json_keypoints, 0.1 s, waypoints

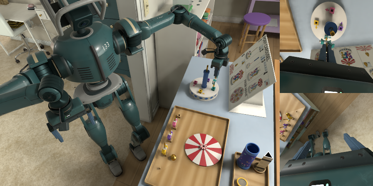R 365 -200 373, 0 0 -100, 0 -100 0, 110. L 321 586 171, 1 0 -100, -36 93 0, 4. Base. Camera 850 -165 940, -63 30 -72, 53 84 -11
{"right": {"points": [365.1, -200.5, 493.3, 365.1, -135.5, 373.4, 365.1, -265.5, 373.3]}, "left": {"points": [320.6, 586.1, 290.7, 316.9, 597.6, 170.7, 325.6, 575.0, 170.7]}, "base": [0.0, 0.0, 0.000]}

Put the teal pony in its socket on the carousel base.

{"right": {"points": [365.3, -200.6, 493.8, 365.3, -135.6, 373.8, 365.3, -265.6, 373.7]}, "left": {"points": [323.2, 586.0, 275.9, 320.2, 595.5, 155.9, 327.4, 576.8, 155.9]}, "base": [-0.3, 0.0, 0.000]}
